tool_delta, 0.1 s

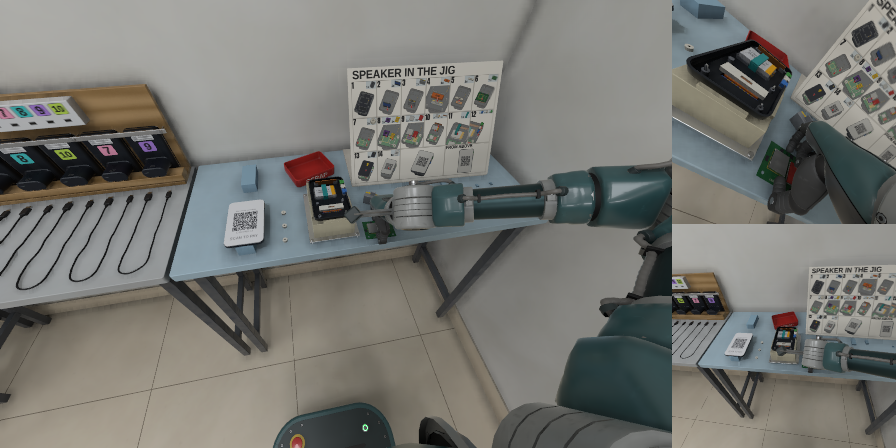R 103 499 401, -1 100 3, -12 -3 99, 24, tips 17 20 106, 16 73 108, 6 44 66, -10 42 58, -22 41 53. Base. Camera 497, 0 77 64, 100 0 0

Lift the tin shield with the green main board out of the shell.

R500499501500500500504t499496501i500501500m500499507r500500504l501498505 B500500500
